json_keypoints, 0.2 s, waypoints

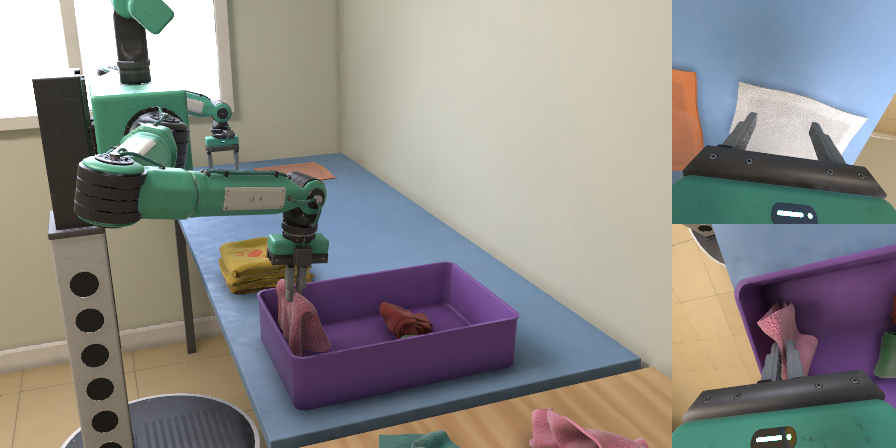R 274 -513 136, -11 0 -99, 99 -1 -11, 9. L 364 693 71, 0 -1 -100, -100 0 0, 78. Base. Camera -58 -1732 740, 31 89 -34, 94 -33 -2
{"right": {"points": [288.2, -513.3, 255.2, 260.3, -513.3, 137.6, 288.7, -513.6, 134.3]}, "left": {"points": [363.9, 694.0, 190.5, 315.2, 693.5, 70.4, 413.1, 693.3, 70.6]}, "base": [0.0, 0.0, 0.000]}

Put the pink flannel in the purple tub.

{"right": {"points": [292.6, -514.3, 244.3, 263.6, -514.0, 127.2, 287.8, -514.3, 123.7]}, "left": {"points": [363.7, 694.1, 190.6, 315.0, 693.5, 70.4, 413.0, 693.3, 70.7]}, "base": [0.0, -0.1, 0.000]}
